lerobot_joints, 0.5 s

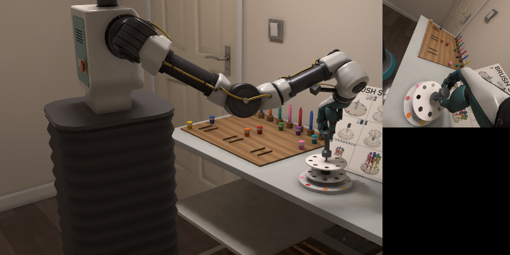R joints 51 22 60 53 -105 -74, 573 -321 171, 0 0 -100, 26 96 0, 22, tips 15 27 124, 24 63 126, 6 64 125, -10 43 56, -22 42 51. Torso joints 402. Base. Camera -415 -1450 691, 40 86 -32, 90 -43 -3
{"j1.pos": 50.8, "j2.pos": 22.0, "j3.pos": 59.8, "j4.pos": 53.0, "j5.pos": -104.6, "j6.pos": -74.2, "grip.pos": 22, "thumb_x.pos": 15.2, "thumb_y.pos": 27.2, "thumb_z.pos": 124.3, "index_x.pos": 23.8, "index_y.pos": 63.5, "index_z.pos": 125.7, "middle_x.pos": 5.5, "middle_y.pos": 64.0, "middle_z.pos": 124.9, "ring_x.pos": -10.4, "ring_y.pos": 43.1, "ring_z.pos": 56.0, "little_x.pos": -22.2, "little_y.pos": 42.3, "little_z.pos": 50.9, "t1.pos": 402.0, "forward.pos": 0.0, "left.pos": 0.0, "turn_left.pos": 0.0}

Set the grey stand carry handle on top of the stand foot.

{"j1.pos": 51.1, "j2.pos": 22.0, "j3.pos": 58.3, "j4.pos": 53.2, "j5.pos": -104.0, "j6.pos": -75.0, "grip.pos": 7, "thumb_x.pos": 17.2, "thumb_y.pos": 49.4, "thumb_z.pos": 117.3, "index_x.pos": 21.5, "index_y.pos": 49.6, "index_z.pos": 120.8, "middle_x.pos": 5.4, "middle_y.pos": 54.7, "middle_z.pos": 121.1, "ring_x.pos": -10.7, "ring_y.pos": 42.6, "ring_z.pos": 55.6, "little_x.pos": -21.8, "little_y.pos": 42.2, "little_z.pos": 50.9, "t1.pos": 402.0, "forward.pos": 0.0, "left.pos": -0.1, "turn_left.pos": 0.0}
